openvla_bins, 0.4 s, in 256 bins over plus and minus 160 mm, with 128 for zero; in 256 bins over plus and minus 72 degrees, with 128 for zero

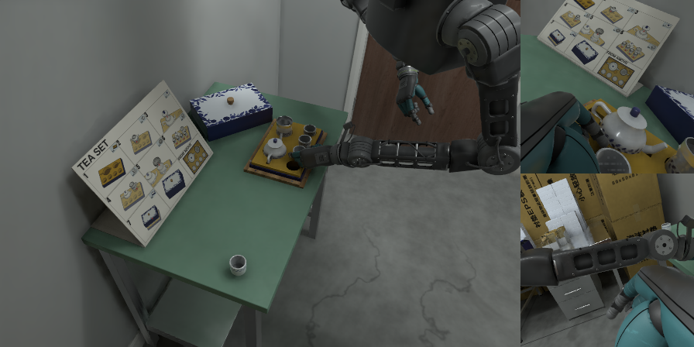R 518 -182 1284, 55 84 3, -73 50 -47, 39, tips 15 10 124, 15 84 126, 6 44 74, -10 40 66. L 133 -74 1347, -34 -15 93, 91 -32 28, 35, tips 15 -12 125, 15 -81 125, 6 -44 74, -10 -40 65. Base. Camera 970, 0 -70 -72

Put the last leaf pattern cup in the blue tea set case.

128 128 128 128 128 128 104 128 128 128 128 128 128 128 128 128 128 128 128 126 135 109 128 127 127 104 128 132 128 128 124 128 128 129 129 128 128 128 128 128 128
